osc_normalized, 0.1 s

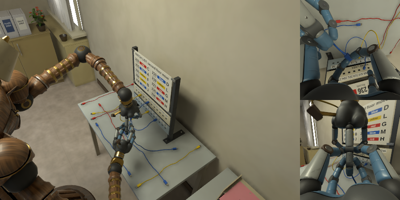R 623 54 1032, 58 76 30, 69 -26 -67, 35, tips 0 -27 179, 29 0 179, 0 28 179, -28 0 179. L 676 124 1032, 19 24 -95, -79 61 0, 9, tips 0 14 162, 116 0 177, 0 -15 161, -116 0 177. Base. Camera 358 -826 2049, 33 68 -65, 91 -42 2

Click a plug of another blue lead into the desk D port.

[0.038, 0.052, -0.014, 0.000, 0.000, 0.000, 0.71, 0.000, 0.015, -0.012, -0.024, 0.000, -0.015, 0.000, -0.029, -0.015, 0.029, 0.000, -0.015, -0.011, -0.012, -0.005, 0.000, 0.000, 0.000, 1.00, 0.000, 0.000, 0.000, 0.000, 0.000, 0.000, 0.000, 0.000, 0.000, 0.000, 0.000, 0.000, 0.000, 0.000, 0.000]
